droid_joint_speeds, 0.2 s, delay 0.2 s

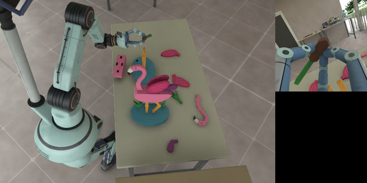R joints -22 29 119 -106 98 -59, 495 -49 314, 53 -83 17, -42 -43 -80, 13, tips 0 -21 146, 7 9 142, -5 9 142. Torso joints 187. Base. Camera -233 -626 1201, 41 36 -84, 64 -77 -1

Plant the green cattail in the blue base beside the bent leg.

[-0.08, 0.06, 0.02, -0.08, -0.12, -0.63, 1.00, 0.000, 0.000, 0.000, 0.000, 0.000, 0.000, 0.000, 0.000, 0.000, 0.000, 0.000, 0.000, 0.00]
